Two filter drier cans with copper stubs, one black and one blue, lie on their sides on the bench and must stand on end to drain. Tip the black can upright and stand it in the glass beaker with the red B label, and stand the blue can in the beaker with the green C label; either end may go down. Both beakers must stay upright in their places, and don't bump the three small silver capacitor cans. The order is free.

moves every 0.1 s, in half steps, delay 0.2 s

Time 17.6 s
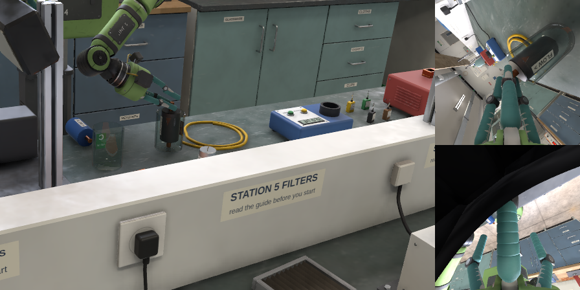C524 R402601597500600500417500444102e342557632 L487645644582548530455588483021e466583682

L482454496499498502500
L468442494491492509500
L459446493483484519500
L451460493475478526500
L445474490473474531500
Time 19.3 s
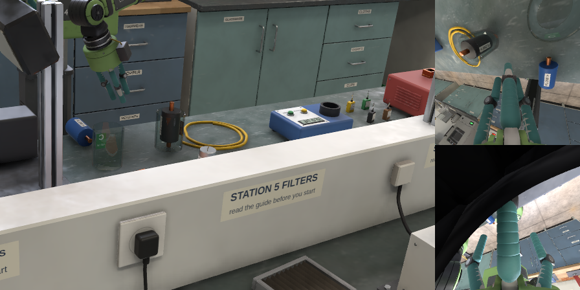C524 R401600597500600500417500444102e342557632 L454641636531593521441536428029e470577684

L446562480470472532500
L455562482473474531500
L468564488480480524500
L477560492486488516500
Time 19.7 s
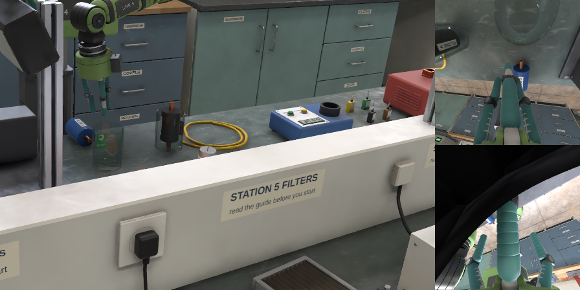C524 R401601597500600500417500444102e342557632 L443650632512599509449514415029e475580685

L486546496
hold
hold
hold
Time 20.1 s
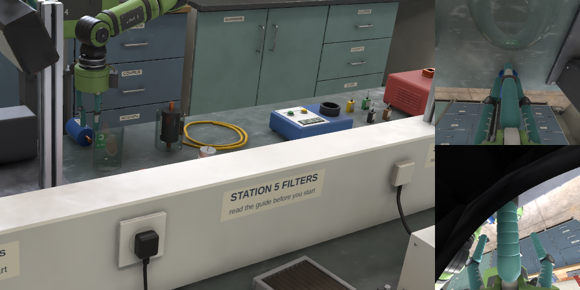C524 R402601597500600500417500444102e342557632 L439659631501600500456501410029e479586686

hold
hold
L501516498501500503500
L501532498e498514499
L500546500
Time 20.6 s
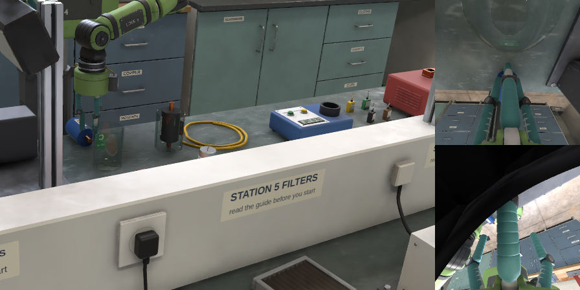C524 R402600597500600500417500444102e342557632 L439660631501600500456500410029e479587686

L499548502
L497544503
L496534505
L496520505
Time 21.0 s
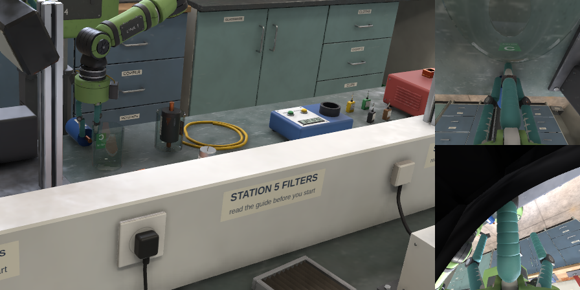C524 R402600597500600500417500444102e342557632 L439666631499600500456500410029e478589685

hold
L499504502
L500502500500500500472
hold
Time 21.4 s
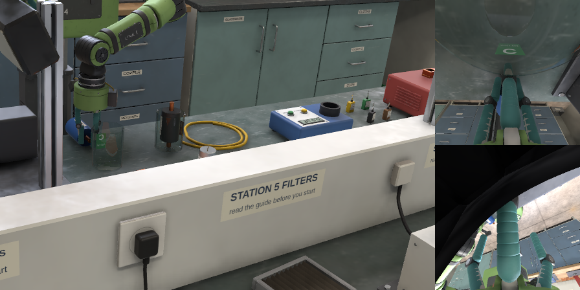C524 R402601597500600500417500444102e342557632 L438670631499600500456500410029e478592685

L500500500
hold
hold
hold
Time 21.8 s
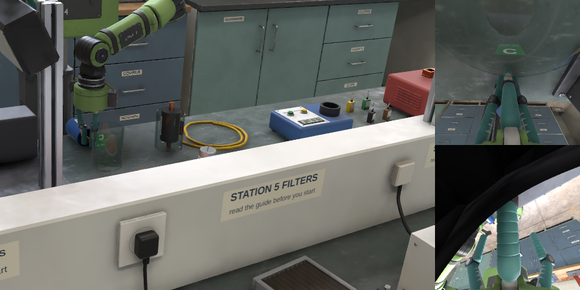C524 R402601597500600500417500444102e342557632 L438670631499600500456500410014e478592685

L500492500495500496500
L499484502490500493500
L500470500485500489500
L500458500480500486500
L500444500474500484500
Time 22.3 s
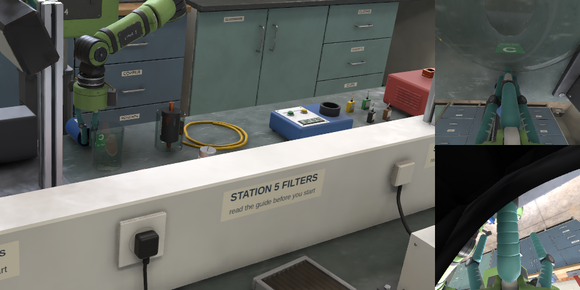C524 R402601597500600500417500444102e342557632 L438670631501600498456499410014e478591685

L499432502472500480500e500426509
L499416502468500479500e496412514
L499400502465500475500
L500386500463500474500
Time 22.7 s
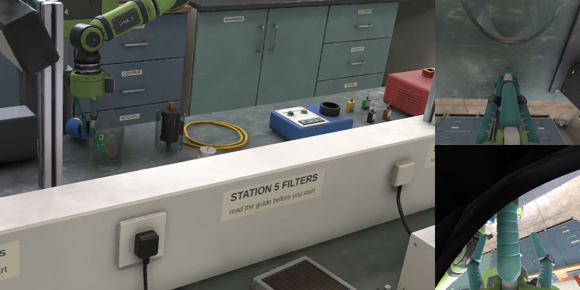C524 R402601597500600500417500444102e342557632 L438662631509599486455491411014e480583686

L501376498463500474500
L504372495464500477500
L505376494468500479500e482418529
L507390490473500481500e483430527
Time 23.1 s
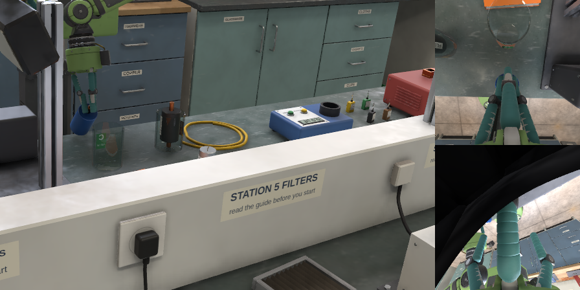C524 R402601597500600500417500444102e342557632 L438646631522592467453480414014e478568689

L507406490478500486500e484442526
L506436492485500489500
hold
hold
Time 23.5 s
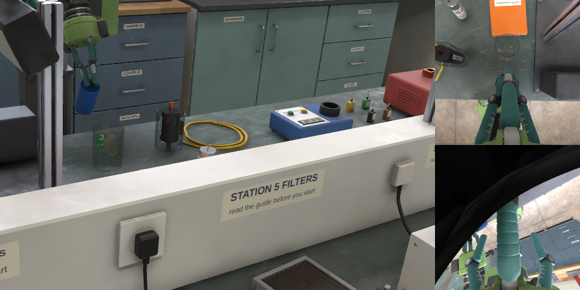C524 R402600597500600500417500444102e342557632 L439629630531582453451472418014e475557694

hold
hold
hold
L503484493491500496500
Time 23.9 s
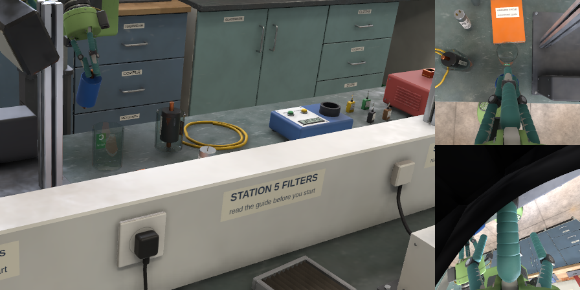C524 R402601597500600500417500444102e342557632 L440624629534580450450470419014e475554695

L509470484481500489500
L519458473471500482500
L525454465466498478500
L530458459463498474500
L530464452461498474500
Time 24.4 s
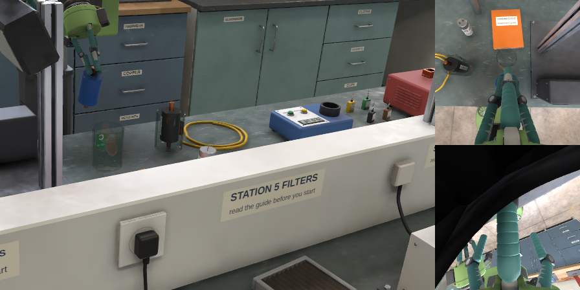C524 R402601597500600500417500444102e342557632 L441621627537574444449466421014e474552696

L535474448463500474500
L536484444468500479500
L536502444478500486500e507536479
L535522448e523556473
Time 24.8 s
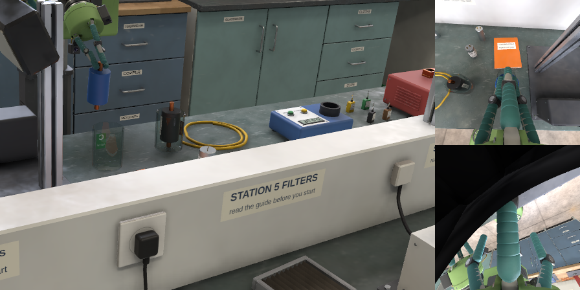C524 R402601597500600500417500444102e342557632 L446616620547556431444458428014e470551695

L526544461e530570472
L517560477e530578472
L506572492e525580474
L501576498e522584475
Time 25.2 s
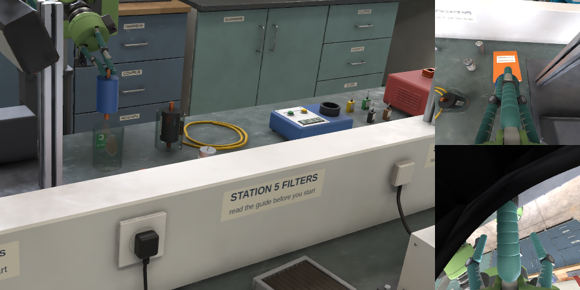C524 R402600597500600500417500444102e342557632 L451618612550546427442455432014e472558691

L499584502e522596477
L499588502e522602481
L502586501e516594485
L500576500e510580492
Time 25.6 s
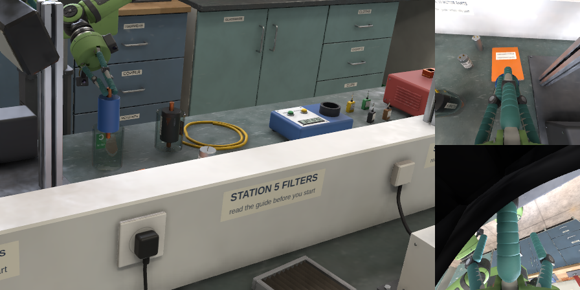C524 R402600597500600500417500444102e342557632 L452629611550546426441455432014e476571687

L499558502e505566494
L497544501500500500510e507548499
L499524502500500500507e506530501
hold
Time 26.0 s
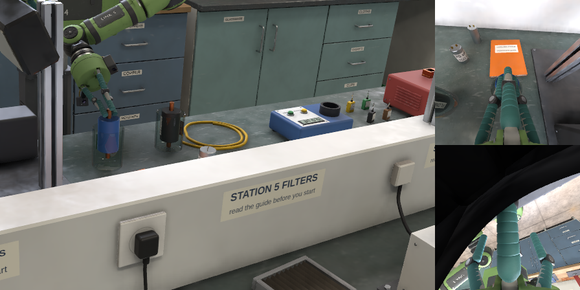C524 R402601597500600500417500444102e342557632 L452642611550546427442455432014e478585685

hold
hold
hold
hold
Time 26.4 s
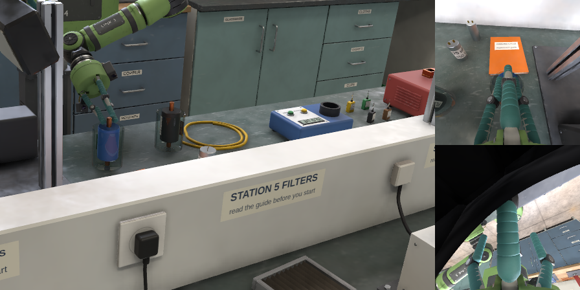C524 R402601597500600500417500444102e342557632 L452645611550546426442455432021e478589685

hold
hold
hold
hold
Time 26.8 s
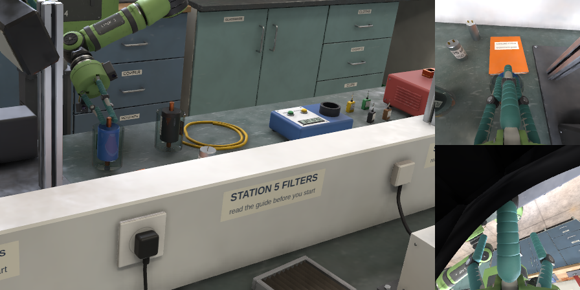C524 R401600597500600500417500444102e342557632 L452645611550546427442455432021e478589685

hold
hold
hold
hold
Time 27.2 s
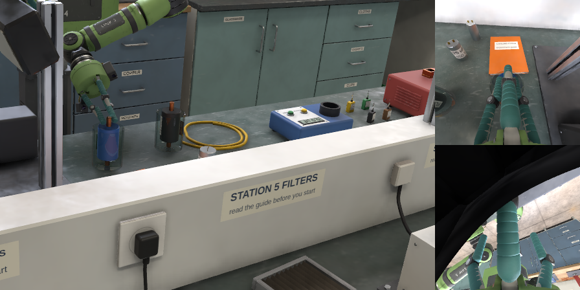C524 R402601597500600500417500444102e342557632 L452645611550546427442455432021e478589685

hold
hold
hold
L496480505500500500515
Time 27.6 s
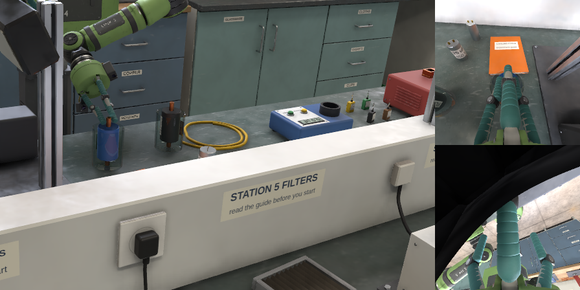C524 R402601597500600500417500444102e342557632 L452645611550546427442455432021e478589685

L493456510500500500540
L483428523
L477410536498500499540e505444509
L467406549500500500530e498436510
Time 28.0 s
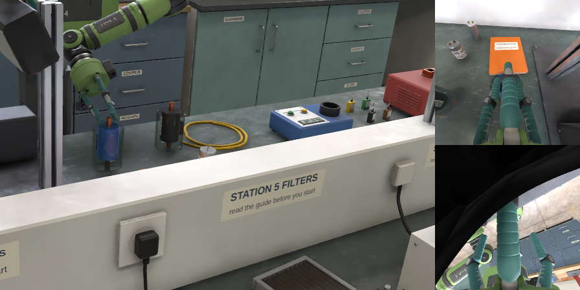C524 R402601597500600500417500444102e342557632 L452643611550546427442455432042e478588686

L461408557501500498530
L461424557501500498500
L467440549
L478464534
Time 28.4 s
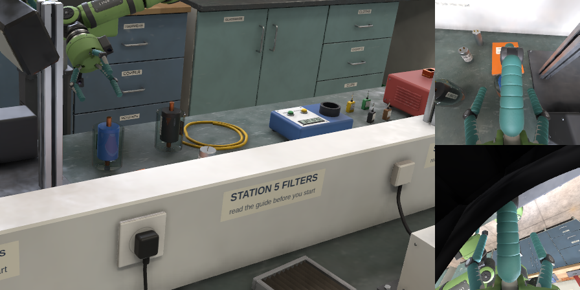C524 R402601597500600500417500444102e342558632 L447629618549546426441455433102e479579687

hold
hold
hold
hold
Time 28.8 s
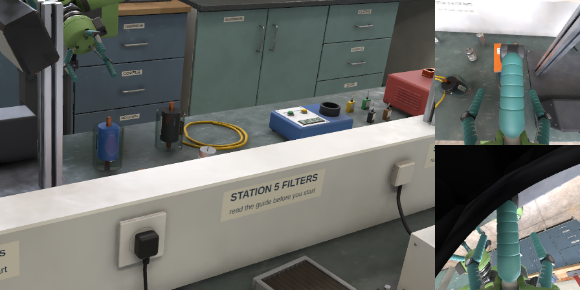C524 R401600597500600500417500444102e342558632 L443621624550546426441455433102e478574688

hold
hold
hold
hold
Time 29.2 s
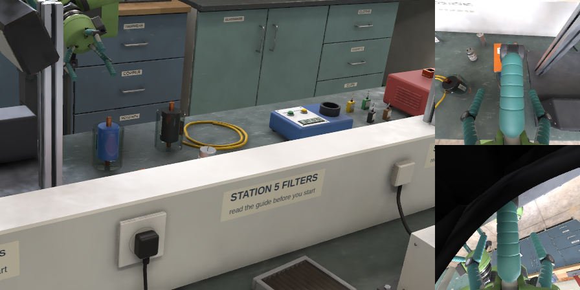C524 R402600597500600500417500444102e342558632 L443621624550546426441456432102e478574688

hold
hold
hold
hold
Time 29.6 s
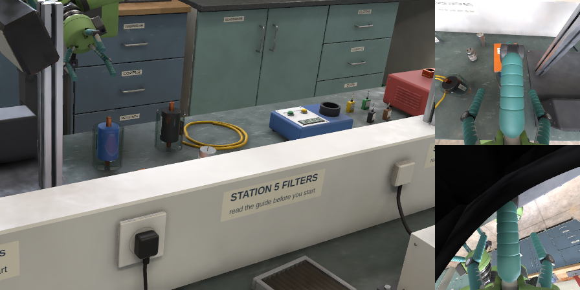C524 R402601597500600500417500444102e342558632 L443621624550546426441456432102e478574688

done
